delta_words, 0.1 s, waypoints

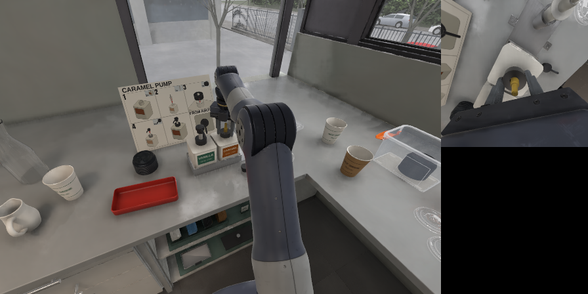R 20 448 629, 0 100 0, 95 0 -31, 45. Base. Head -10 40. Camera 590, 0 64 76, 100 0 0

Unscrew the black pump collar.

R left 1 up 1 ccw 49 close 10 B501500500 E502500
